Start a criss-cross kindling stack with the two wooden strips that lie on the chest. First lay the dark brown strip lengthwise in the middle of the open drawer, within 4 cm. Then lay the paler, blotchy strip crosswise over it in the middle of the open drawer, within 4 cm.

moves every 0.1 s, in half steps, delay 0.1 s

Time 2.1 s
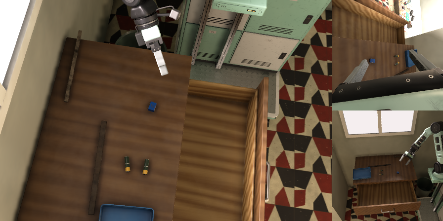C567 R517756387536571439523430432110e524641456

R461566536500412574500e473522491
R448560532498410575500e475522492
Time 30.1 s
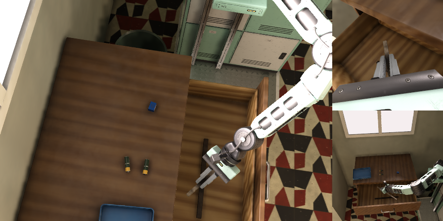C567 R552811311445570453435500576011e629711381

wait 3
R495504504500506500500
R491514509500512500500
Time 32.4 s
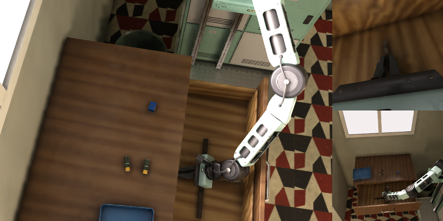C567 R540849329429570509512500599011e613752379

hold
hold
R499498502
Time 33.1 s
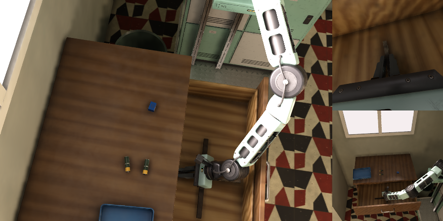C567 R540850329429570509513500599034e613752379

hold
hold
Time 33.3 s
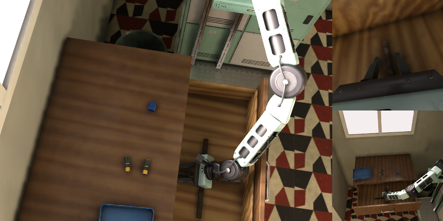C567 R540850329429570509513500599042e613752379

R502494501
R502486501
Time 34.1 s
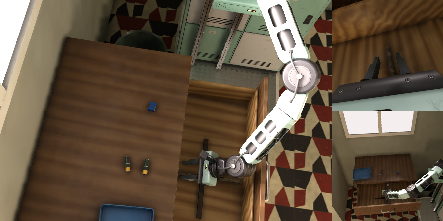C567 R544833329429570509512500599042e623736379

R566406493
R573408492
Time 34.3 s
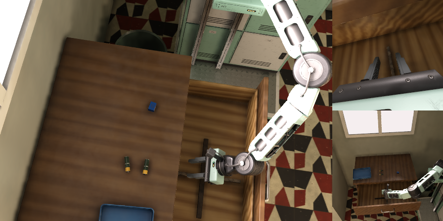C567 R549824328429570509512500599042e628728380

R569414492e548444525
R562422493
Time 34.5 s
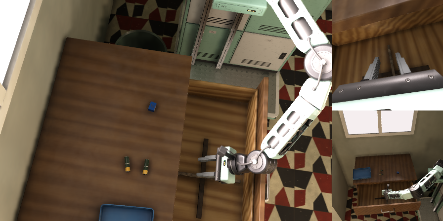C567 R557815327429570509512500599042e633722382

R549440496
R535458498
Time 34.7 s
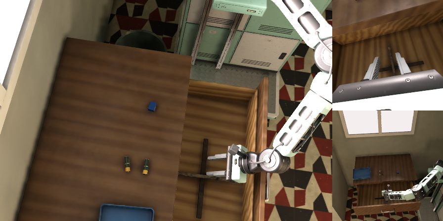C567 R563808326429570509512500599042e636717385

R518476500
hold
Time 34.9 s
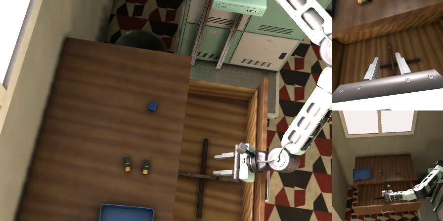C567 R566804326429570509512500599042e637716385

hold
hold
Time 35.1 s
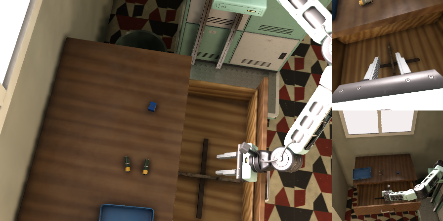C567 R566804326429570509512500599042e637715385

hold
R502498501
R500500500
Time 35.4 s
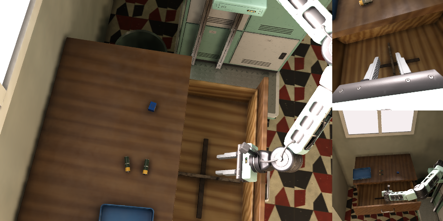C567 R566804326429570509512500599042e637716385

hold
hold
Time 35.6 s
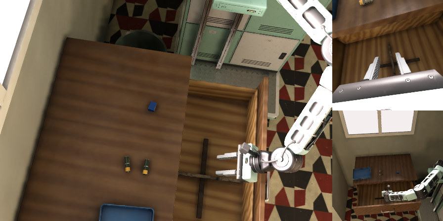C567 R566804325429570509512500599042e637716385

hold
hold
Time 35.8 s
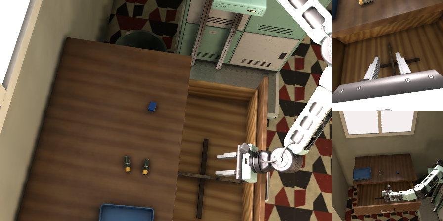C567 R566804325429570509512500599042e637716385

hold
hold
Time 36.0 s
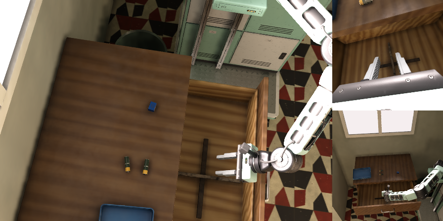C567 R566804325429570509512500599042e637716385

hold
hold
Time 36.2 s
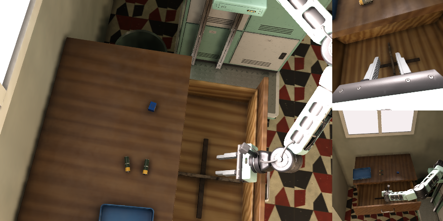C567 R566804325429570509512500599042e637716385

hold
hold
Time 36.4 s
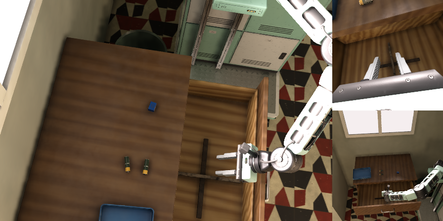C567 R566804325429570509512500599042e637716385

done
